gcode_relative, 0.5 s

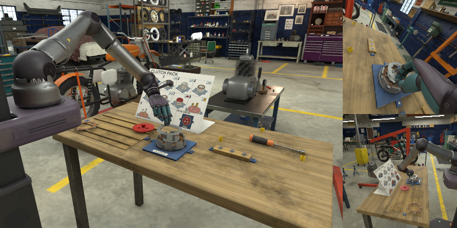R 514 -142 88, -6 -30 -95, -50 -82 29, 0, tips 18 44 122, 23 54 123, 6 58 126, -11 43 56, -22 42 51. Base. Camera -245 -780 489, 73 59 -34, 63 -78 0

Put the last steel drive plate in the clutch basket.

G91 G1 X-1.1 Y-2.1 Z-2.2
